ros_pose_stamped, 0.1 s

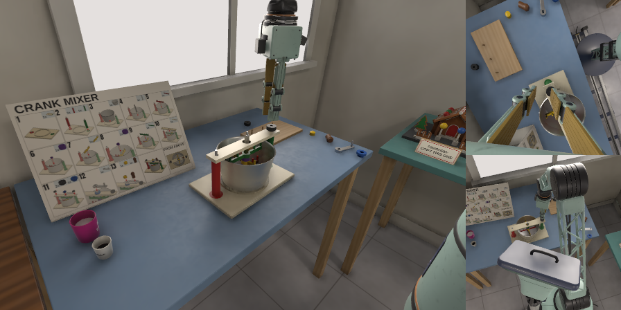R 633 175 204, 0 0 -100, -98 21 0, 41. Base. Camera -10 607 488, 78 -37 -51, -41 -91 3
pose: {position: {x: 0.6333, y: 0.1755, z: 0.2043}, orientation: {x: 0.628, y: -0.778, z: 0.000, w: 0.001}}
gripper: {position: 0.0410}
base: {forward: 0.0000, left: 0.0000, turn_left: 0.000}

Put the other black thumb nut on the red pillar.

pose: {position: {x: 0.6775, y: 0.1625, z: 0.2084}, orientation: {x: 0.718, y: -0.696, z: 0.000, w: 0.001}}
gripper: {position: 0.0630}
base: {forward: -0.0001, left: 0.0000, turn_left: 0.000}
